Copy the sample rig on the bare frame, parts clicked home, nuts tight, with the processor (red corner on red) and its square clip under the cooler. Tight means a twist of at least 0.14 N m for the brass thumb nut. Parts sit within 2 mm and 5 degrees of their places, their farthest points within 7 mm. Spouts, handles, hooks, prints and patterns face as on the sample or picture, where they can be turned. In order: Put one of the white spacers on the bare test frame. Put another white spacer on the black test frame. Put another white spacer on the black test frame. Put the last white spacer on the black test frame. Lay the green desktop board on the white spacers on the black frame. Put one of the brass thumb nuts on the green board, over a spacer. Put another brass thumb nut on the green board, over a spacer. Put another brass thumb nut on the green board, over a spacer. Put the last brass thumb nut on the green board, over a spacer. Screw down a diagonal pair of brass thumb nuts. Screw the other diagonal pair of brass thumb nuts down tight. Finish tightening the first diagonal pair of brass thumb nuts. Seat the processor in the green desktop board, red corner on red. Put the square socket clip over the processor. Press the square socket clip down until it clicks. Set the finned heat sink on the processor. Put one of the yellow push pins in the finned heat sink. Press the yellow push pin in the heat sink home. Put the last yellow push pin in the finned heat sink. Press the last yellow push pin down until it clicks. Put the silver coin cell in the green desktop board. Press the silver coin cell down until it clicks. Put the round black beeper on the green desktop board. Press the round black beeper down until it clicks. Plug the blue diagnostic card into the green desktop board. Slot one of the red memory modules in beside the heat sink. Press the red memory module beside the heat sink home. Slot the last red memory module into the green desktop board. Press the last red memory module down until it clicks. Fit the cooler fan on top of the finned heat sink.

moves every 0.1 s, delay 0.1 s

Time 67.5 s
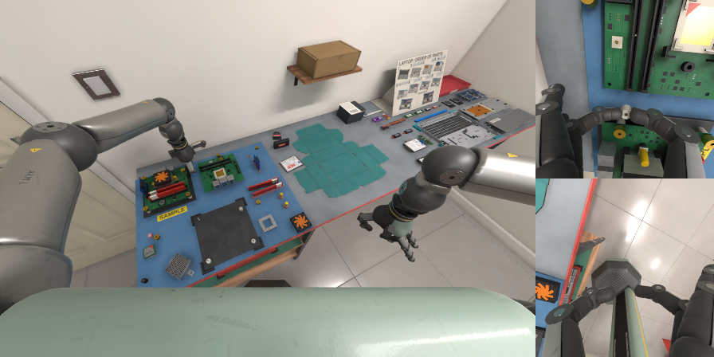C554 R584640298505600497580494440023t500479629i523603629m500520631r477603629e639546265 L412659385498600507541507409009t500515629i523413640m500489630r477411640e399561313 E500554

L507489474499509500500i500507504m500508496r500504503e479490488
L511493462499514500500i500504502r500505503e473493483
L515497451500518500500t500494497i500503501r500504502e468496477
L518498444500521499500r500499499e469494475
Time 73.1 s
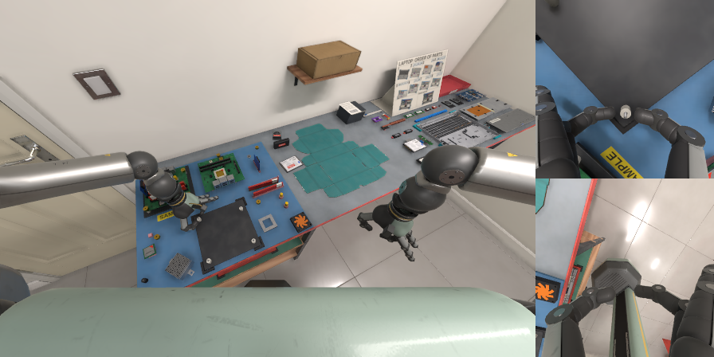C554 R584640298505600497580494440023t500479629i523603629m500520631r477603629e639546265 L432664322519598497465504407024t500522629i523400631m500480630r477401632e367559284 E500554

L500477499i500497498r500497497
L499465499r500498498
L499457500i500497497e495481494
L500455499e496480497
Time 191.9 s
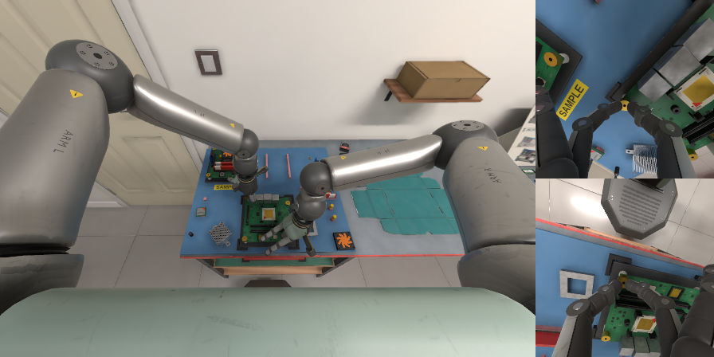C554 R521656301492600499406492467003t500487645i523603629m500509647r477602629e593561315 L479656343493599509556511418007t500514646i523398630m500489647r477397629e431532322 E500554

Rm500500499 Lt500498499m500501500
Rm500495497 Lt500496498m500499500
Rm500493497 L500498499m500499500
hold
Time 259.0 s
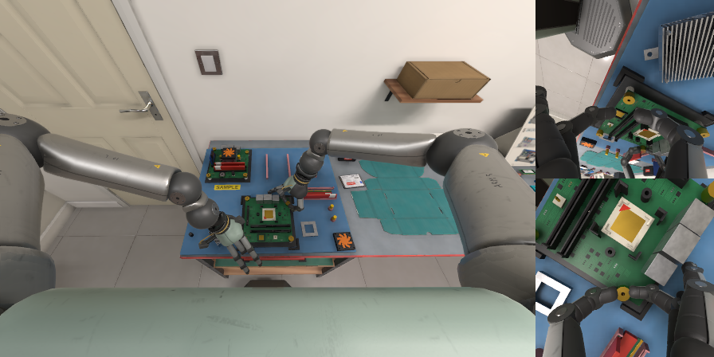C554 R519664336474595484440497580012t500483628i523585642m500512630r477583643e596565313 L478655300533594503460511591022t500521629i523398629m500481630r477397629e389553308 E500554

R501499500499503500500i500496502r500498501
hold
R501499499500501499500
Ri500497501r500498501
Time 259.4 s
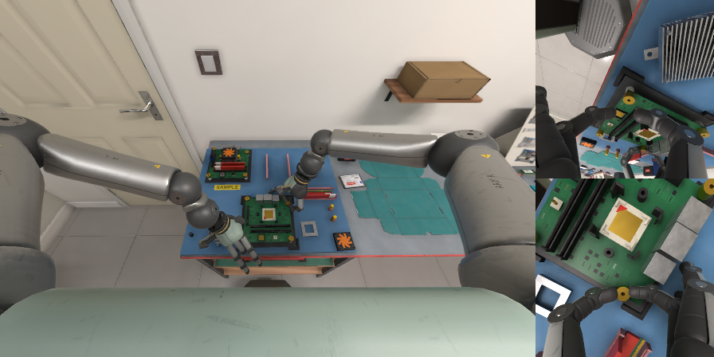C554 R519664336473595484442497581012t500483629i523582643m500512630r477581644e597566312 L478655300533594503460511591022t500521629i523398629m500481630r477397629e389553307 E500554

hold
hold
R501499500500509500500i500498501
R501499500500519500500
R501499500499522500500
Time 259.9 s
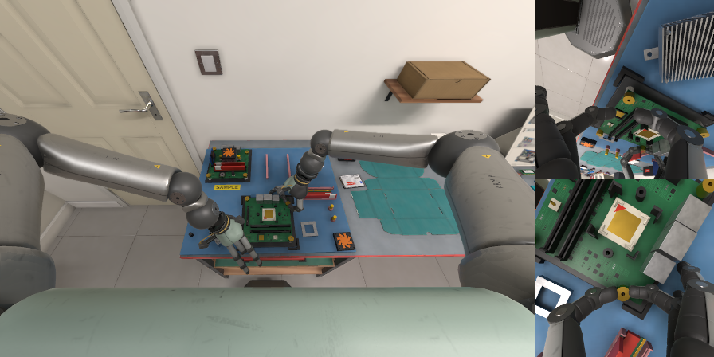C554 R520664336472595486446497584012t500483628i523579645m500512630r477580645e598566311 L479655300533594503460511591022t500521629i523398629m500481630r477397629e389553307 E500554

R501499499499521500500e509504494
R501499499500518500500
R501499499500513500500
R501499499500509500500
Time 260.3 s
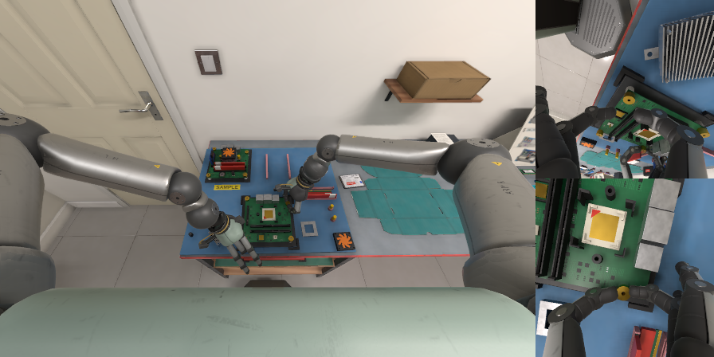C554 R520664337469595495473497596012t500483628i523578645m500512630r477580645e602568308 L478655300533594503460511591022t500521629i523398629m500481630r477397629e389553307 E500554

R501499499499506500500
R501499499499505499500
R501499499500505499500
R501499499500504500500
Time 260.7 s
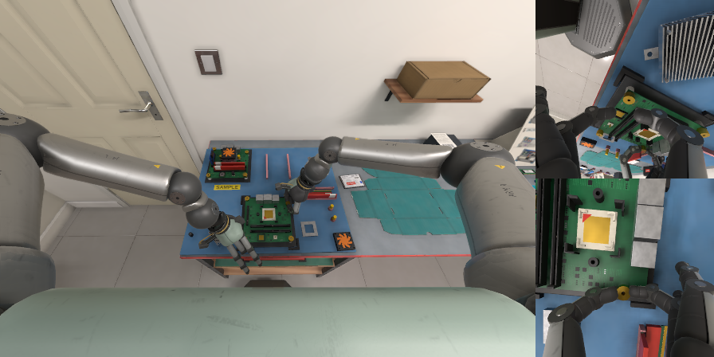C554 R520664337469595497483497599012t500483628i523578645m500512630r477580645e603569307 L478655300533594503460511591022t500521629i523398629m500481630r477397629e388553307 E500554

R501499499500503500500
hold
hold
hold
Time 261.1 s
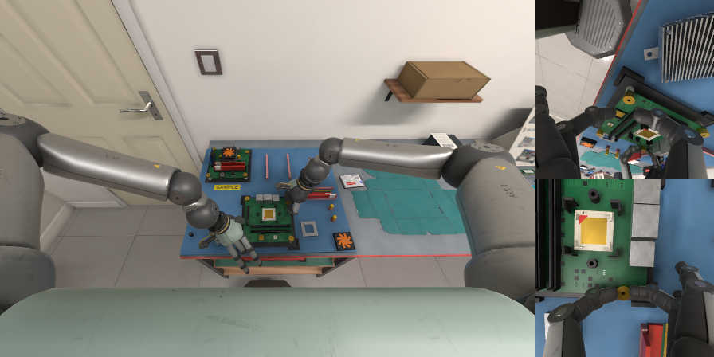C554 R520664337469595499487497599012t500483628i523578645m500512631r477580645e604570307 L478655300533594503460511591022t500521629i523398629m500481630r477397629e389553307 E500554

Rt500510495m500484490
Rt500499500m500499500
Rm500500501
Rt500499500m500501500
Rt500499499
Rt500499500m500501499
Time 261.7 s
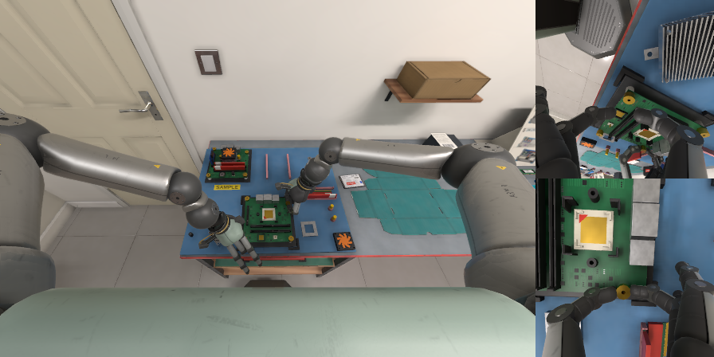C554 R520663337469595499487497599016t500481629i523578645m500514632r477580645e604570307 L478655300533594503460511591022t500521629i523398629m500481630r477397629e388553307 E500554

Rt500496500m500503499
Rt500496500m500503499
hold
Rt500500501i500512494m500502500r500511494
Rt500502500i500514492r500514492
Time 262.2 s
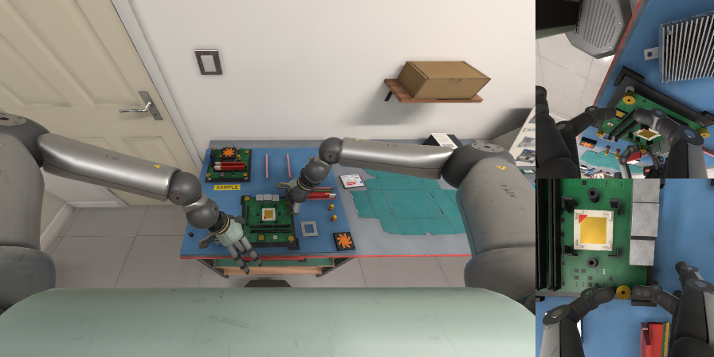C554 R520663337469595499487497599022t500477628i523578645m500517630r477580645e604570307 L478655300533594503460511591022t500521629i523398629m500481630r477397629e388553307 E500554

Ri500517489r500513492
R499499499500491500500t500502500i500515489r500509494
R499499499500475500500r500505496
R499500500500465500500i500507495e481488514
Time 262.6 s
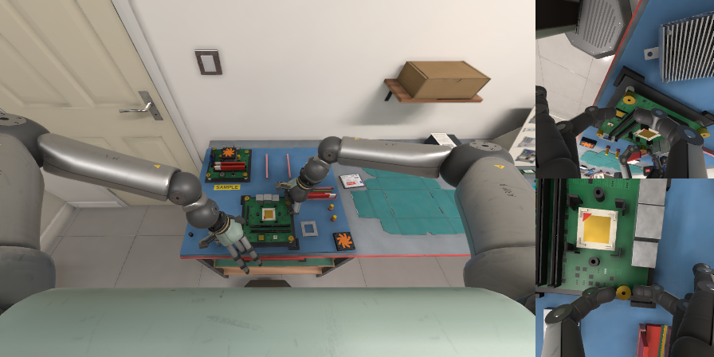C554 R520663337470595496477497597021t500479629i523597634m500518631r477594636e603569307 L478655300533594503460511591022t500521629i523398629m500481630r477397629e388553308 E500554

R499500499500461500500i500504497r500505495
R499499499500469500500r500506495
R500499499500486500500
Rt500501500
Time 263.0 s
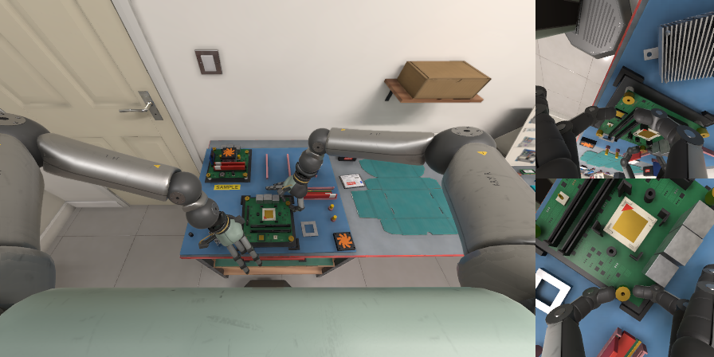C554 R520663336475595482435497576021t500479629i523603629m500518631r477601631e595565313 L479655300533594503460511591022t500521629i523398629m500481630r477397629e389552307 E500554

hold
R500499500500500500500
hold
hold
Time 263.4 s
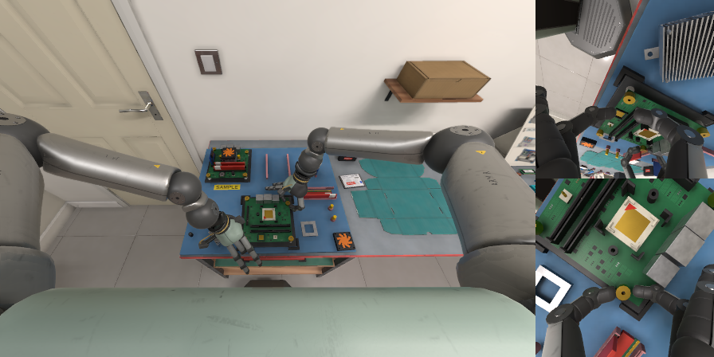C554 R520663336475595481434498575020t500480629i523603629m500518631r477602629e594564314 L478655300533594503460511591022t500521629i523398629m500481630r477397629e388552307 E500554

R500499499
hold
Rm500497500
Rm500495500
hold
Rm500495500
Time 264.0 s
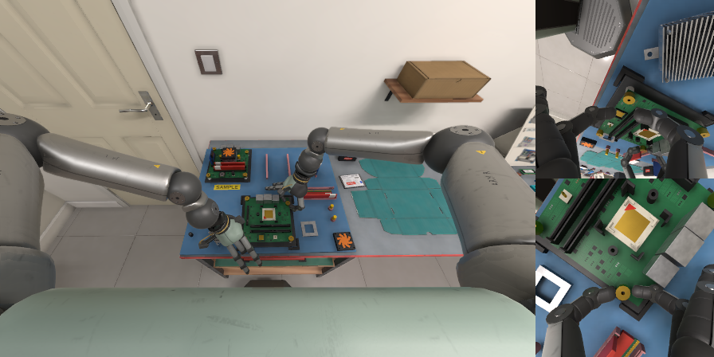C554 R520663336475595481434498575019t500480629i523603629m500516631r477602629e594564314 L478655300533594503460511591022t500521629i523398629m500481630r477397629e388552307 E500554

Rm500495500
Rt500507496i500498501m500490494r500499501
Rt500515492i500496504m500480486r500496503
Rt500520487i500494505m500473477r500493506
Rt500519488i500494505m500474479r500493505
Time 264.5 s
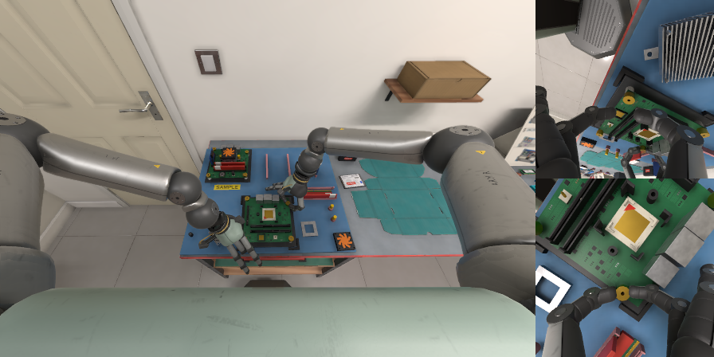C554 R520663336475595481434498575013t500482628i523600631m500512630r477600632e594564314 L478655300533594503460511591022t500521629i523398629m500481630r477397629e389552307 E500554

Rt500519489i500494505m500472479r500494505
Ri500494505r500494505
Ri500493505r500493504
Rm500472478r500495504
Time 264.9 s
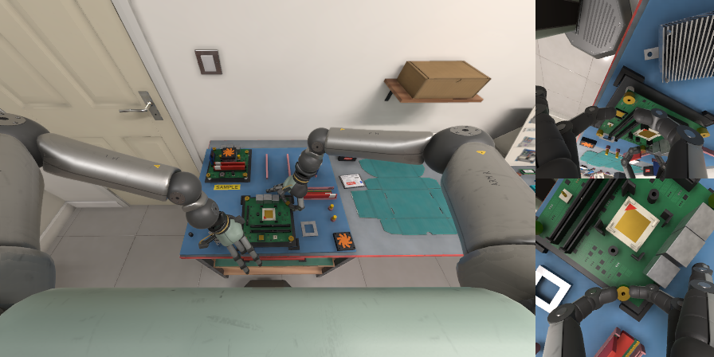C554 R520664336475595481434497575012t500483628i523593637m500512630r477593637e594565313 L478655300533594503460511591022t500521629i523398629m500481630r477397629e388552307 E500554

R500499500500502500500r500495503
R500499500500504500500i500497502r500494503
R500499500500505500500i500497502r500496502
R500499500500505500500r500496502
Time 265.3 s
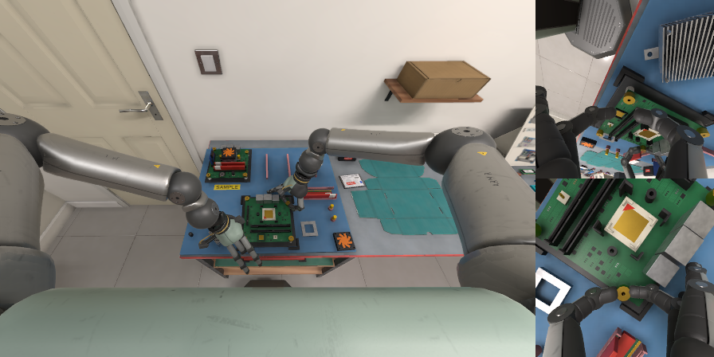C554 R520664336474595482437497577012t500483628i523588640m500512630r477585642e595565313 L478655300533594503460511591022t500521629i523398629m500481630r477397629e389552308 E500554

R500499500500505499500r500496502
R500499500500504499500
R500499500500503500500
R501499500500502500500r500497501
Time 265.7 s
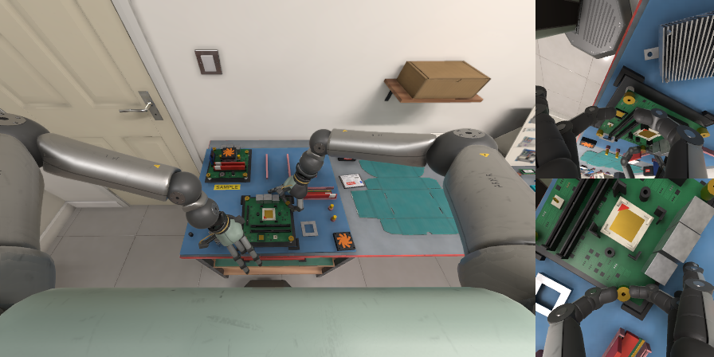C554 R519664336474595484441497581012t500483628i523586642m500512630r477581644e596565313 L478655300533594503460511591022t500521629i523398629m500481630r477397629e389552308 E500554

hold
hold
hold
R501498500500510500500
R501498500500519500500
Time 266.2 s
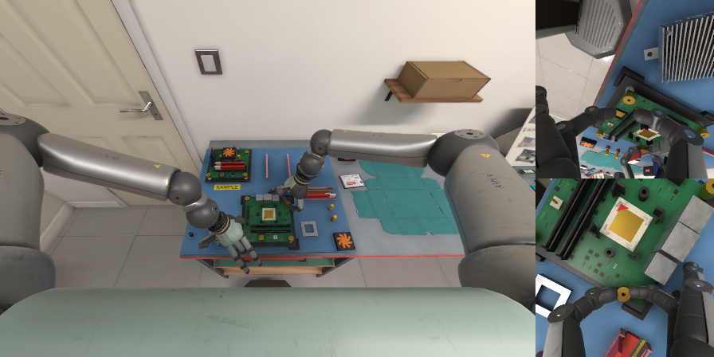C554 R520664336473595485443497582012t500483628i523586642m500512630r477578645e596566312 L478655300533594503460511591022t500521629i523398629m500481630r477397629e389552307 E500554

R502499500500523500500
R503499501500522500500e511502493
R503498501499517500500
R503498500499513500500
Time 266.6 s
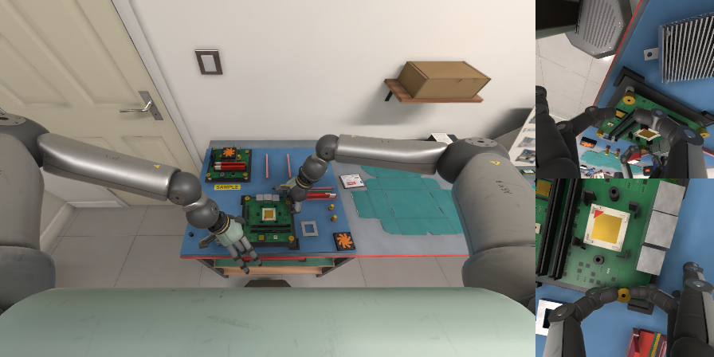C554 R519664337470595494470497595011t500483628i523586642m500512631r477578645e601568309 L478655300533594503460511591022t500521629i523398629m500481630r477397629e389553308 E500554

R502499500500510500500 L500500499
R502499500500507499500m500472476r500499500
R502499500500506499500
R502499500500505500500
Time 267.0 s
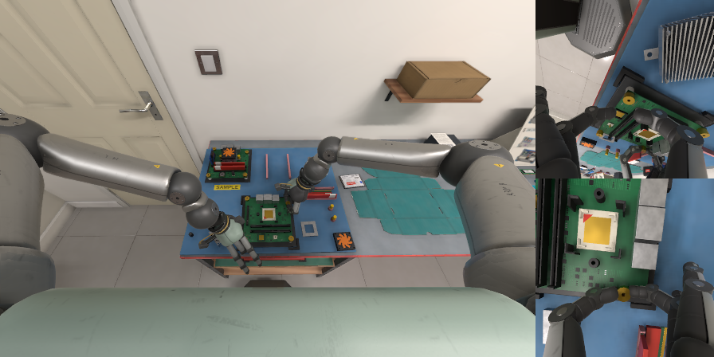C554 R519664337469595497482498598011t500483628i523586642m500512631r477578645e603569308 L478655300533594503460511591022t500521629i523398629m500481630r477397629e388553307 E500554

R502499500500504500500
R502498500500503500500
hold
hold
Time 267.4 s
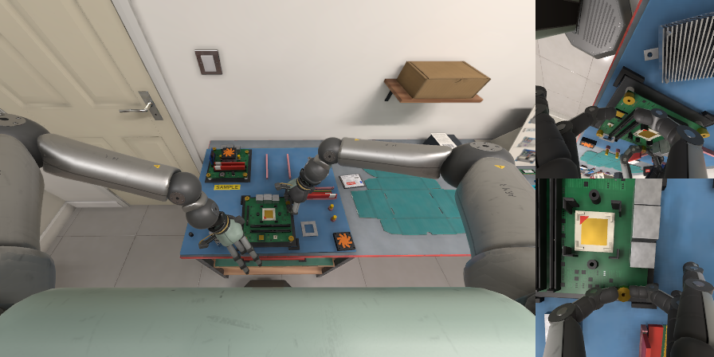C554 R519664337469595498486497599011t500483628i523586642m500512631r477577645e604569307 L478655300533594503460511591022t500521629i523398629m500481630r477397629e388553307 E500554

hold
Rt500509495m500483489 L500493499t500503499m500496500
Rt500499500m500499500 L499487500500502501500t500507499m500493500
Rm500500501 L490487507500513502500t500507500m500493500
Rm500501500 L478491514499525504500m500495500
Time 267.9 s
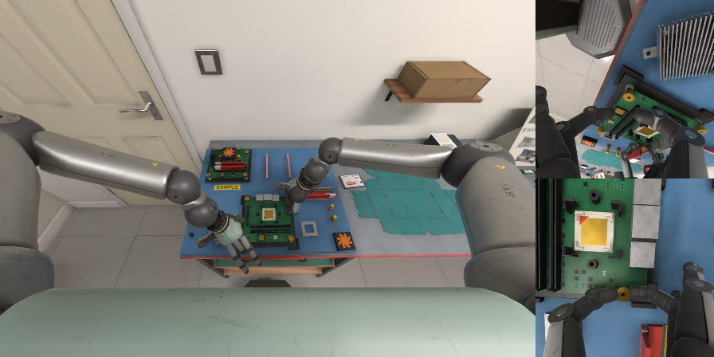C554 R520664337469595498486497599012t500482628i523586642m500512631r477577645e604569307 L478652300533594502461511592027t500523629i523398629m500479630r477397629e388550307 E500554

R500495499t500500499 L469494520500534506500
R500490499i500501499m500501499r500502499 L464497523501540507500e504477501
R500484499t500496500i500503498m500505499r500505498 L464499524502543507500e509479505
R501481498t500492500i500509494m500510499r500514493 L465499523504543507500e507491504
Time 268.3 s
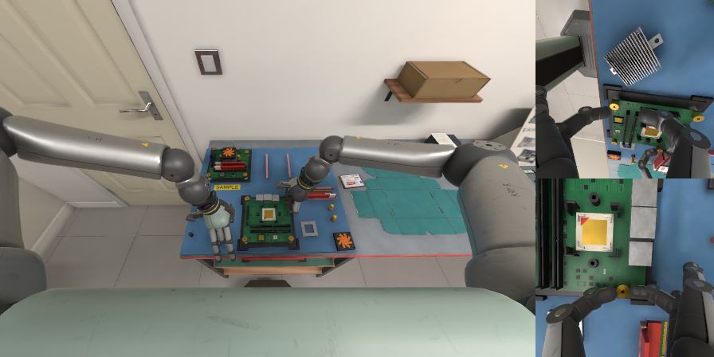C554 R520661337469595499487497599015t500481628i523586642m500514631r477577645e604568307 L466650308523597489507509599036t500528629i523398629m500474631r477397629e386542305 E500554

R500481499t500489501i500511493m500512499r500515492 L464499522505543506500e504495502
R500483498500498499500t500488501i500509493m500512500r500513492 L463499522506544505500e502498500
R503487495500487498500t500488505m500512502r500512491 L463499522507544504500e497498497
R506490491501474497500t500488508i500504497m500511505r500510492 L463500521507544504500e490504493
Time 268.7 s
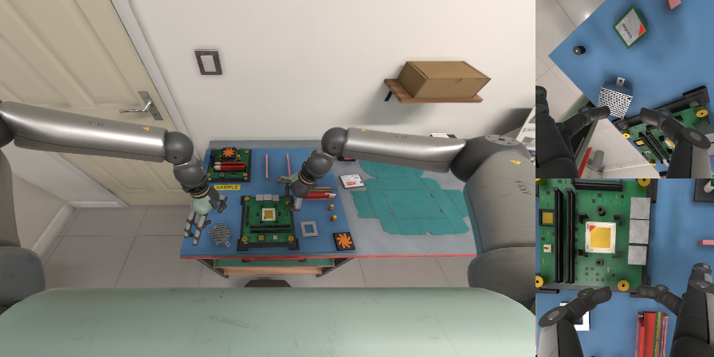C554 R520654337469595498486497599035t500472629i523595635m500525631r477592637e605564307 L450650318506599487565506576037t500528629i523398629m500474631r477397629e387538305 E500554

R508495489502464497500t500492506m500508505 L464501521507543502500e486506489
R508498489502459496500t500497502i500505496 L467504519507539501500e481510485
R509499488502456496500t500500499 L475511514505526501500e487514490
R509499487503455496500i500504496r500501499 L484518508503512501500
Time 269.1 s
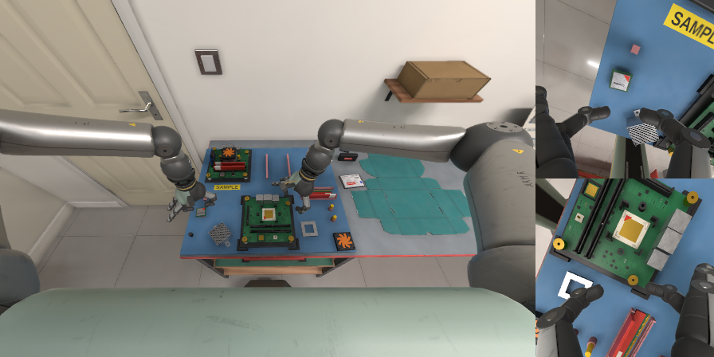C554 R523652333478597487441497581056t500462635i523598633m500536636r477601630e601559311 L434651328497600497597503524037t500528629i523398629m500474631r477397629e380541300 E500554

R509500488504455497500t500501499i500504497 L493517503501504500500
R510499488504455498500t500500499e482478511 L499512500
R510499487504456499500i500504497e483473508
R510499486505456499500i500502498e489480506
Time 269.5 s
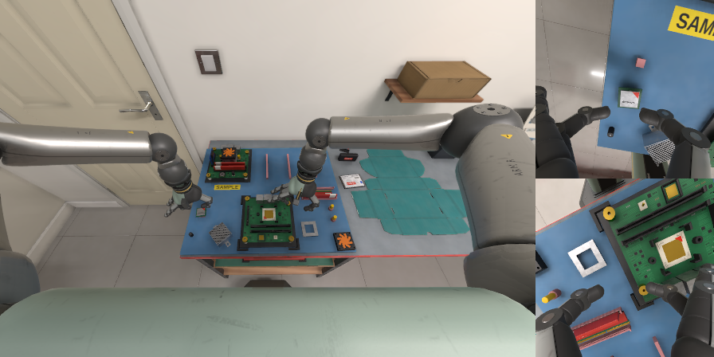C554 R527651327493598482404498526056t500463634i523601631m500536636r477602629e594551315 L430658330497600499599503513037t500528629i523398629m500474631r477397629e379545299 E500554

R510500486505455500500e493488503 L501499499
R510500486505455501500e495490501
R510499487505456502500t500500501i500502498e501490499
R510499487504456502500e506494498
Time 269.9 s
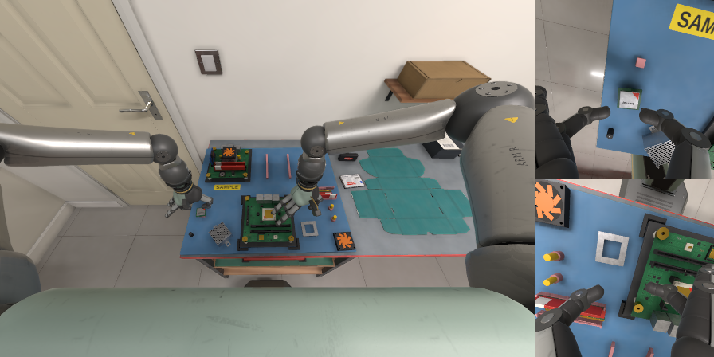C554 R532651322504599488408499461056t500463634i523601631m500536636r477602629e591544316 L430658331497600499599503513037t500528629i523398629m500474631r477397629e379546300 E500554

R511500487504457503500e511500495
R511500487503456504500e512496494
R511500487503456504500e513494493
R510500488502459504500e514498492
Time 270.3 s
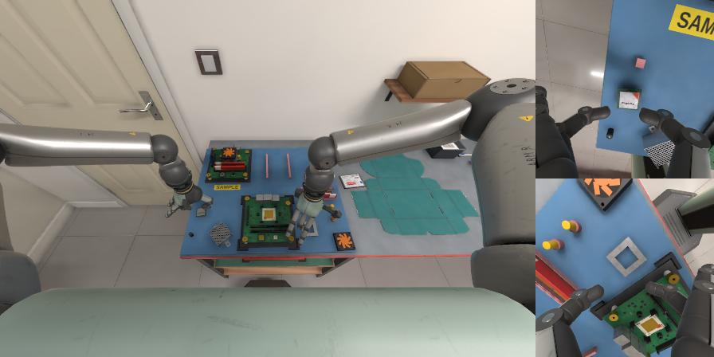C554 R536652317504600496452499412056t500462635i523601631m500536636r477602629e595543314 L430658331497600499599503513037t500528629i523398629m500474631r477397629e379546300 E500554

R510502488501467503500e515501492
R510504489501477502500
R506507492500489501500
R502509496
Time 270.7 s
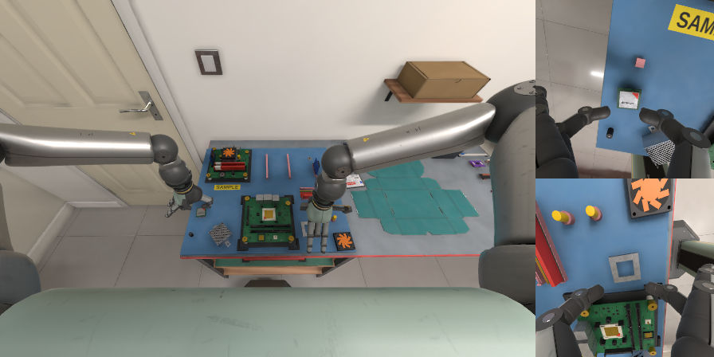C554 R540653312501600500500500400056t500462635i523601631m500536636r477602629e601542311 L430658331497600499599503513037t500528629i523398629m500474631r477397629e379546300 E500554

R501505499500500500500
hold
R500500499
hold
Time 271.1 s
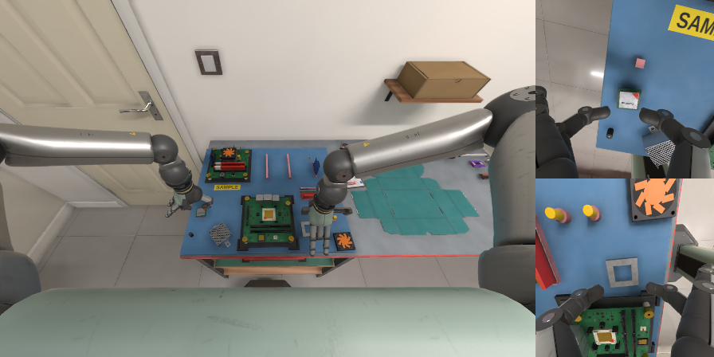C554 R541655312501600500503500400056t500462635i523601631m500536636r477602629e602544311 L430658331497600499599503513037t500528629i523398629m500474631r477397629e379546300 E500554

hold
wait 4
L502503500501500500500
L503508501
L503512501501500500500
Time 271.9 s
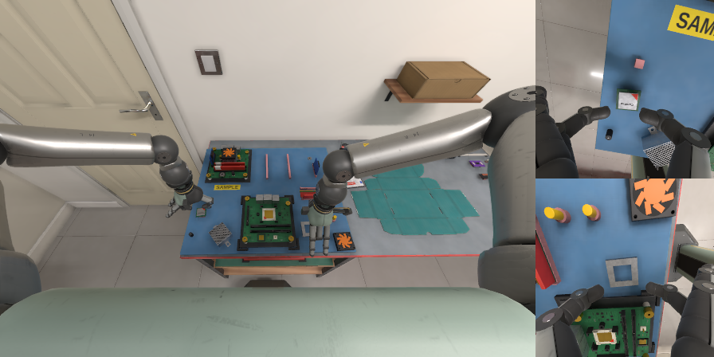C554 R540655312501600500503500400056t500462635i523601631m500536636r477602629e602544311 L430659331497600500599503513037t500528629i523398629m500474631r477397629e379546300 E500554

L502514500e502513503
L501513499e500515500
L500509499e499513499
hold
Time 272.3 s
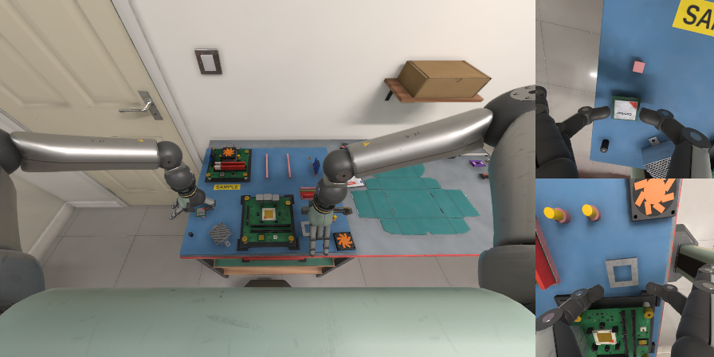C554 R540655312501600500503500400056t500462635i523601631m500536636r477602629e602544311 L431665331497600501599503513037t500528629i523398629m500474631r477397629e380551301 E500554

hold
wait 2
Lt500496500m500502500
Lt500493500m500505500
hold
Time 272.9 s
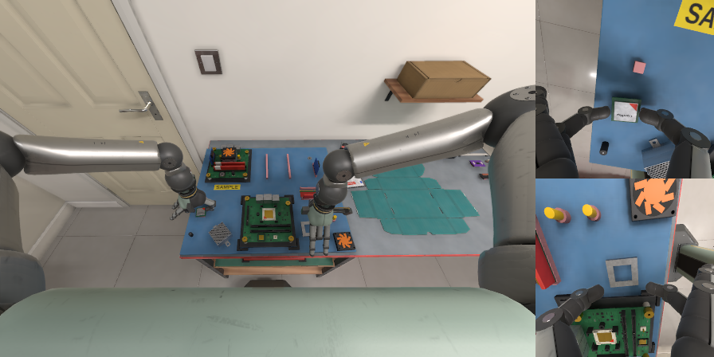C554 R540655312501600500503500400056t500462635i523601631m500536636r477602629e602544311 L431665331497600501599503513036t500528629i523398629m500474631r477397629e380552300 E500554

Lt500496500m500505500
Lt500498500m500505500
Lt500498500m500505500
Lt500498500m500505500
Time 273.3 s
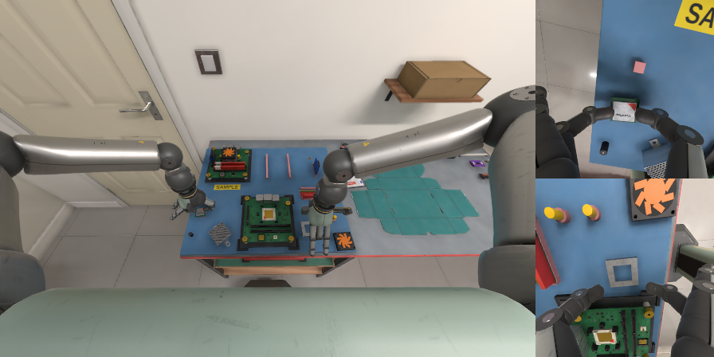C554 R540655312501600500503500400056t500462635i523601631m500536636r477602629e602544311 L431665331497600501599503513025t500522629i523398629m500480631r477397629e380552300 E500554

Lt500497499m500505500
Lt500496499m500505500
Lt500496499m500505500
Lt500496500m500505500
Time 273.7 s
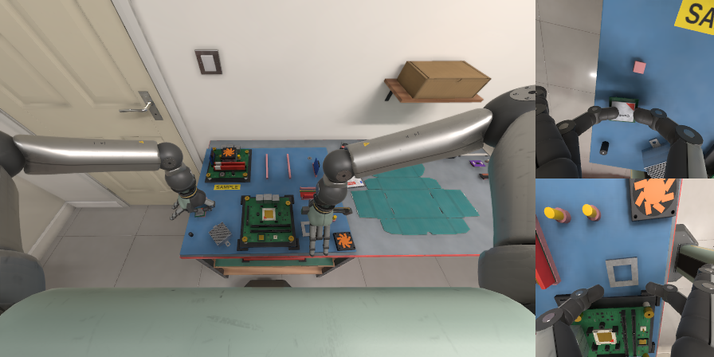C554 R540655312501600500503500400056t500462635i523601631m500536636r477602629e602544311 L431665331497600501599503513017t500520629i523398629m500485631r477397629e380552300 E500554

Lt500496500m500505500
Lt500496500m500505500
Lt500496500m500505500
Lt500495500m500505500
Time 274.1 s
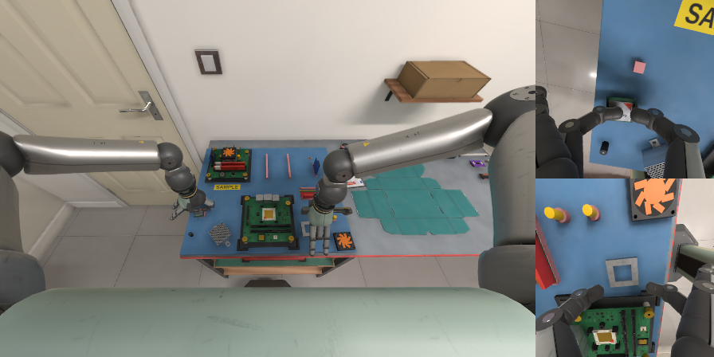C554 R540655312501600500503500400056t500462635i523601631m500536636r477602629e602544311 L431665331497600501599503513007t500516629i523398629m500491631r477397629e380552300 E500554

Lt500495500
Lt500495499
Lt500495499
Lt500499499m500501499
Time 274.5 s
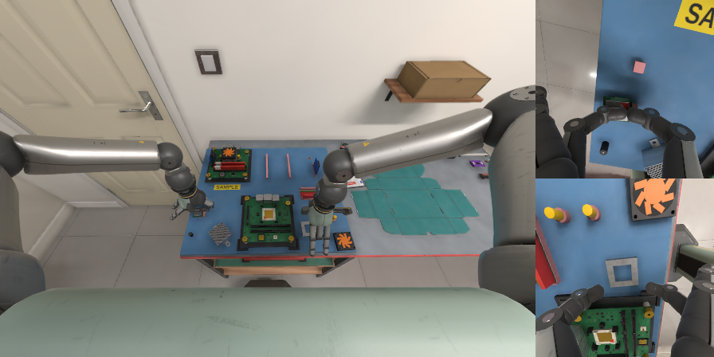C554 R540655312501600500503500400056t500462635i523601631m500536636r477602629e602544311 L431665331497600501599503513000t500511630i523398629m500495631r477397629e380552300 E500554

Lt500499498i500503503m500504498r500504504
R501498499 L500499499i500505504r500506505
R501494499 L500494499t500498498i500506505m500504498r500506505
R500488499 L501487499t500498499i500506505r500505504
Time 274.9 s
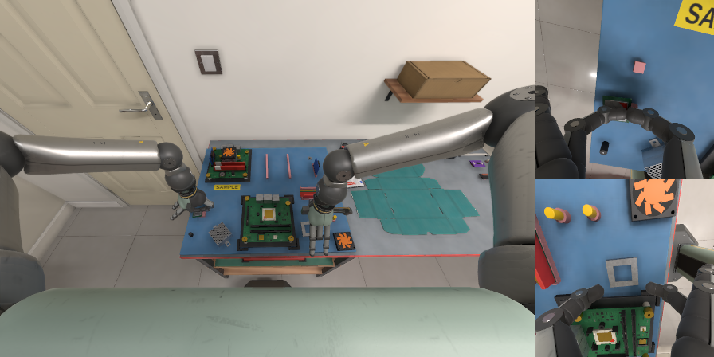C554 R541655312501600500503500400056t500462635i523601631m500536636r477602629e602543311 L431665331497600501599503513000t500511629i523400631m500496630r477400631e380552300 E500554

R500477499 L502481499i500506504r500506504
R502468499 L503478499500499500500i500506504
R512466499e514476487 L507480499500495500500i500506504r500505503
R522470499e523478480 L514484498500488500500i500504503r500504503
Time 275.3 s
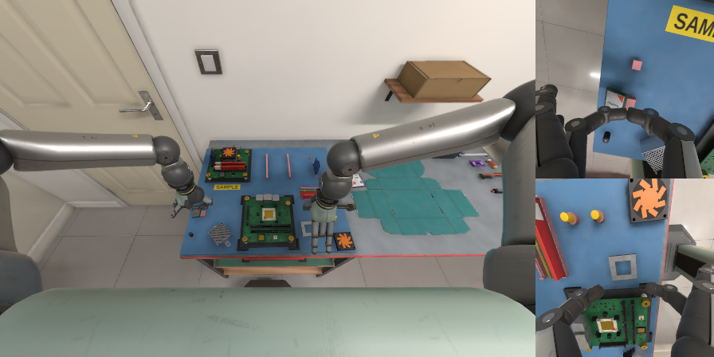C554 R541646312500600500502500400056t500462635i523601631m500536636r477602629e604538309 L431658331497600501599503514000t500511629i523407636m500496630r477407637e379549299 E500554

R534483499e532490473 L524490498500476501500i500502502r500502501
R541494500e536500469 L531495498500464501500
R539499500e533503470 L535498498500456500500i500499500
R531501499e523504477 L535499497500454500500r500499499
